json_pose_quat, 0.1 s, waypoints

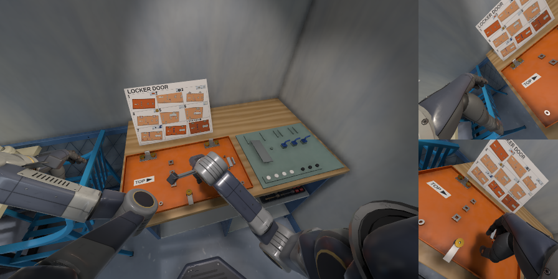R 441 -31 107, -2 0 -100, 99 15 -2, 16, tips 15 25 124, 15 69 126, 7 44 74, -10 41 66, -22 39 60. L 449 351 223, 0 0 -100, -100 0 0, 96, tips 15 12 123, 21 -106 124, 4 -106 125, -13 -107 122, -28 -104 102. Base. Camera 112 -15 667, 67 -13 -73, -19 -98 0
{"right": {"position": [0.441, -0.031, 0.107], "rotation": [0.007, -0.653, -0.757, 0.004], "gripper": 0.016, "thumb": [0.015, 0.025, 0.124], "index": [0.015, 0.069, 0.126], "middle": [0.007, 0.044, 0.074], "ring": [-0.010, 0.041, 0.066], "little": [-0.022, 0.039, 0.060]}, "left": {"position": [0.449, 0.351, 0.223], "rotation": [0.000, 0.707, -0.707, -0.001], "gripper": 0.096, "thumb": [0.015, 0.012, 0.123], "index": [0.021, -0.106, 0.124], "middle": [0.004, -0.106, 0.125], "ring": [-0.013, -0.107, 0.122], "little": [-0.028, -0.104, 0.102]}, "base": [0.000, 0.000, 0.000]}

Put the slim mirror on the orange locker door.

{"right": {"position": [0.446, -0.039, 0.108], "rotation": [0.005, -0.661, -0.751, 0.003], "index": [0.015, 0.068, 0.126], "middle": [0.007, 0.044, 0.073]}, "base": [0.000, 0.000, -0.001]}
